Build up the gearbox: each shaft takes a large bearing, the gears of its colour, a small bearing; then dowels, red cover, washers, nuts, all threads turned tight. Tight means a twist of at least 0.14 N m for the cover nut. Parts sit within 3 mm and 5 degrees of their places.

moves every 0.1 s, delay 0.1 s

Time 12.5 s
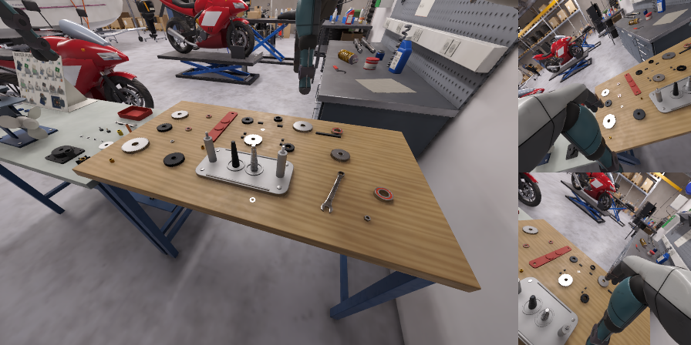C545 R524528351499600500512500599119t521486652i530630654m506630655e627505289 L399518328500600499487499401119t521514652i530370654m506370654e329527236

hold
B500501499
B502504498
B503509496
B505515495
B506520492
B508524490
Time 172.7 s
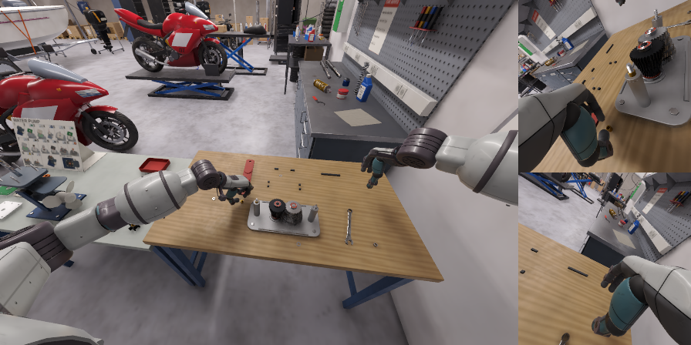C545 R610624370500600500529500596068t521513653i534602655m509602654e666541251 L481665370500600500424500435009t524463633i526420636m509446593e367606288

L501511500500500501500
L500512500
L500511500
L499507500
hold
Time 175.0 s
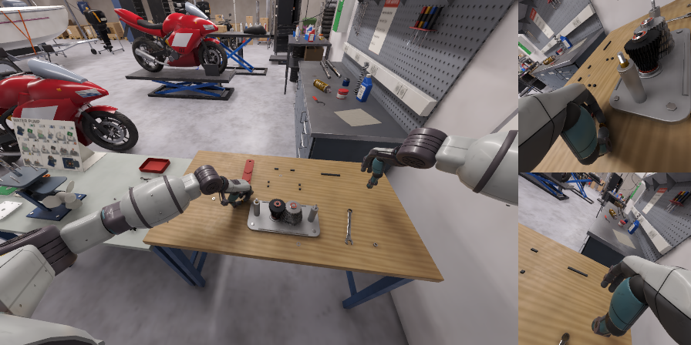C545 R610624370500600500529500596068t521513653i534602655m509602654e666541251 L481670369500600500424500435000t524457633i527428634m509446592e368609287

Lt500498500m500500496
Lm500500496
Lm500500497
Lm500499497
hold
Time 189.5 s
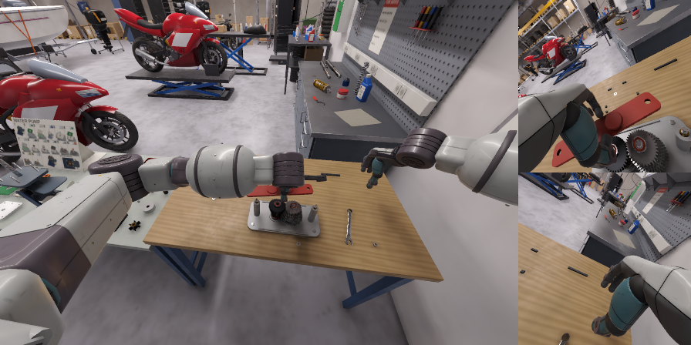C545 R610625370500600500529500596068t521513653i534602655m509602654e666541251 L523633356499600501504501400024t525473634i525411635m509444579e409586330

L515507479499513499500e500503499
L509510487499508499500e501505498
L505506494
hold
hold
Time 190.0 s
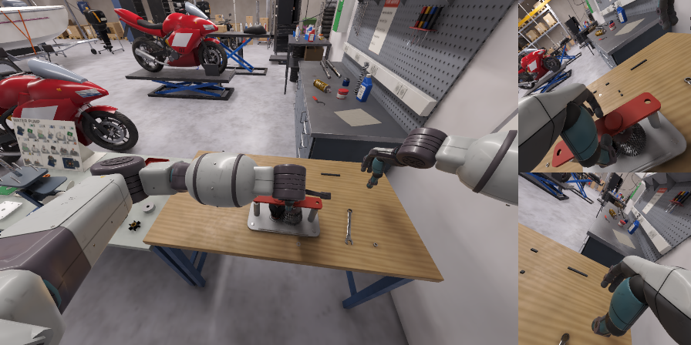C545 R610625370500600500529500596068t521513653i534602655m509602654e666541251 L529636348500600500488500401024t525473634i526411635m509444579e410587330

hold
hold
L498501500500501498500
L497502500500502495500
L496503500
L498503500
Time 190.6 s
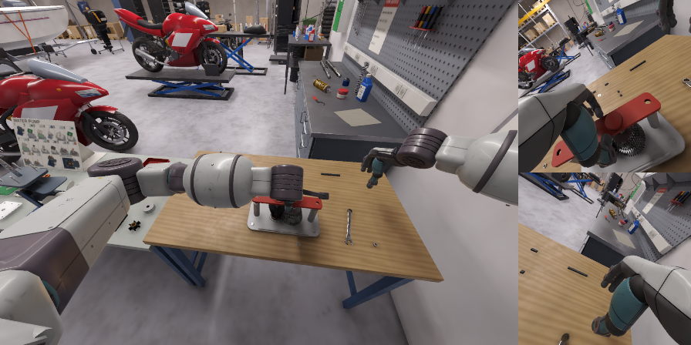C545 R610625370500600500529500596068t521513653i534602655m509602654e666541251 L528637348503600500487500401024t525473634i526411635m509444579e407588328

L500505500
L501507500
L500507500
L500506500
hold
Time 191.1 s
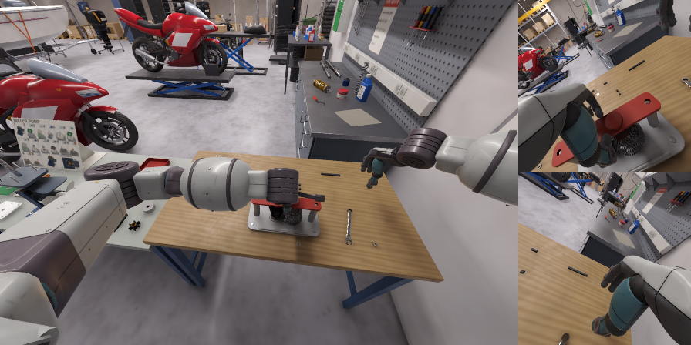C545 R610625370500600500529500596068t521513653i534602655m509602654e666541251 L528640348504600499486500401024t525473634i526411635m509444579e405590327

hold
hold
hold
Lt500482493m500500499
L500500499
hold
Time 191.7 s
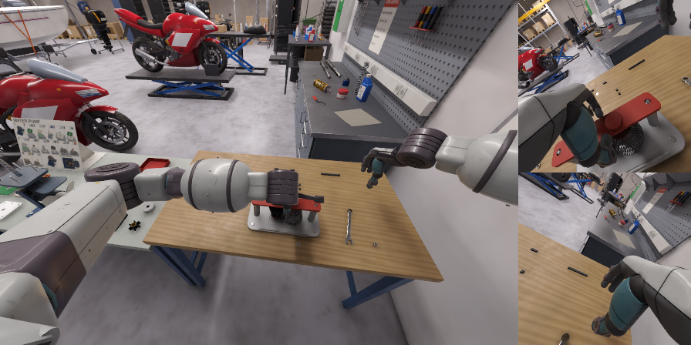C545 R610624370500600500529500596068t521513653i534602655m509602654e666541251 L528641348505600500486500401024t525473634i526411635m509444579e406591327

L501501500
L501502500
L500502500
L500502500
L500501500
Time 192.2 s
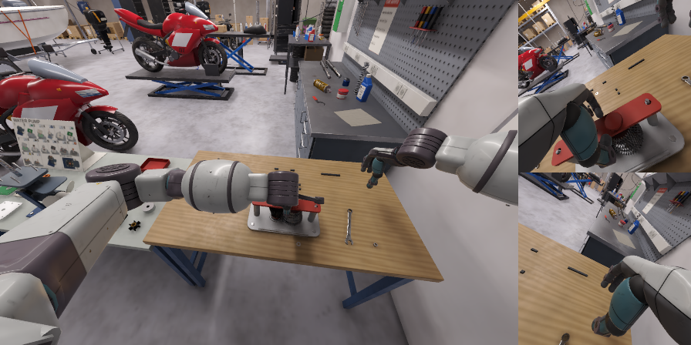C545 R610625370500600500529500596068t521513653i534602655m509602654e666541251 L528642347505600499486500401024t524472634i526411635m509444578e406591327

hold
hold
L500501500
hold
hold
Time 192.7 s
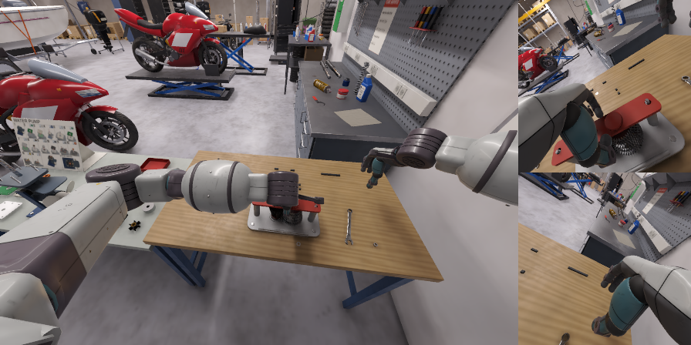C545 R610625370500600500529500596068t521513653i534602655m509602654e666541251 L528642348505600500486500401024t524472634i526411635m509444578e406591327

hold
L500501499
hold
L500501500
hold
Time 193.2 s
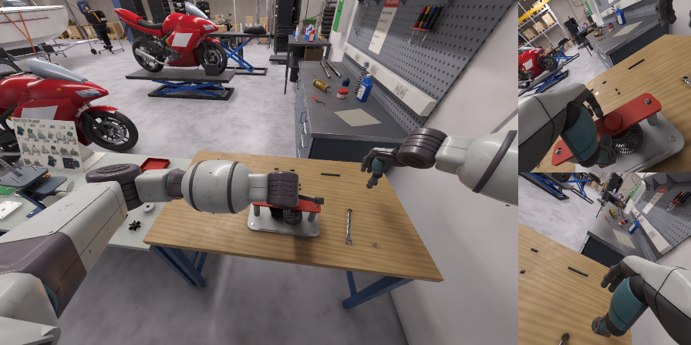C545 R610625370500600500529500596068t521513653i534602655m509602654e666541251 L528642347505600500486500401024t524472634i525411635m509444578e406591327

L500501501
hold
hold
L501501501
L501501500
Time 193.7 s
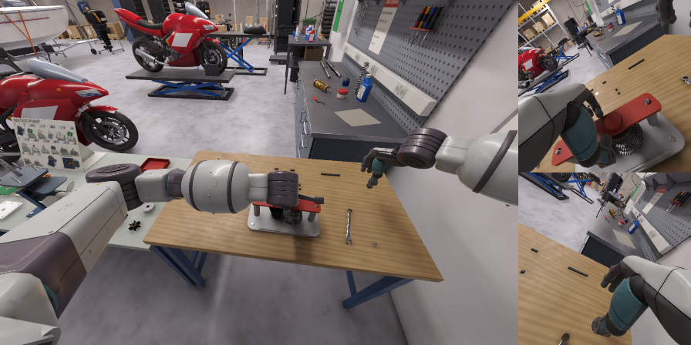C545 R610624370500600500529500596068t521513653i534602655m509602654e666541251 L528642348505600500486500401024t524472634i526411635m509444578e406591327

Le501498501
hold
L500501499
hold
L500501500
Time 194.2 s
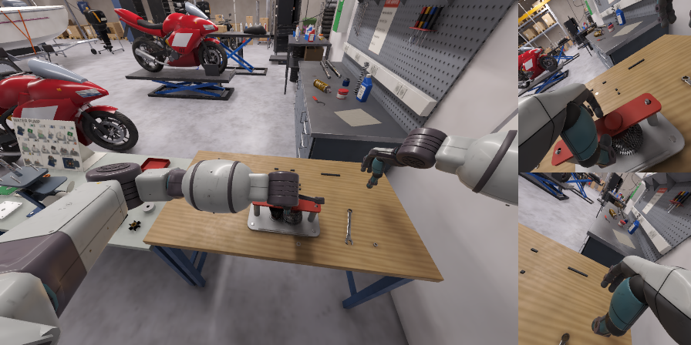C545 R610625370500600500529500596068t521513653i534602655m509602654e666541251 L528642348505600500486500401024t524472634i525411635m509444578e406591327

hold
hold
hold
hold
L499501499
L499501500
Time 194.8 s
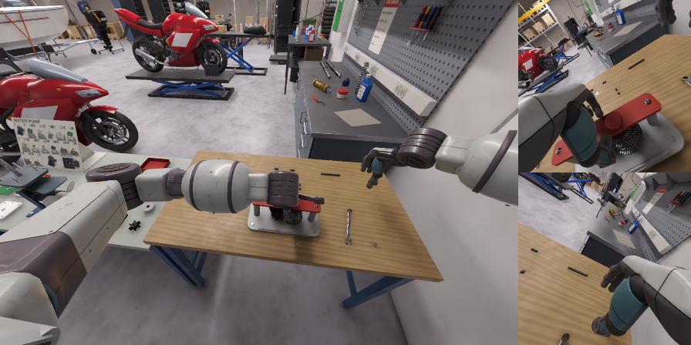C545 R610625370500600500529500596068t521513653i534602655m509602654e666541251 L528642348505600500486500401024t524472634i525411635m509444578e406591327

hold
L499501501
L499501502
L500501502
L501501502
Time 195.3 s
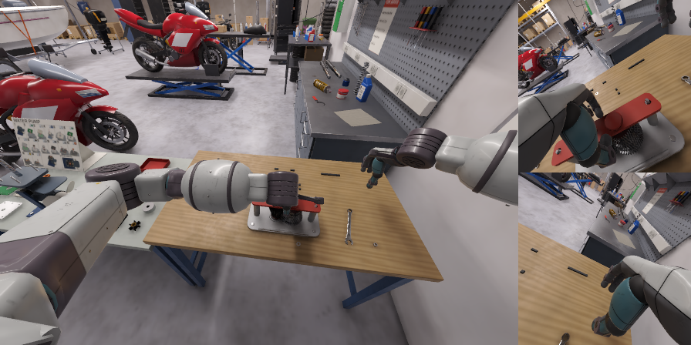C545 R610624370500600500529500596068t521513653i534602655m509602654e666541251 L528642348505600500486500401025t524472634i526411635m509444578e406591327

hold
L502501500
L501500499
hold
L499499498
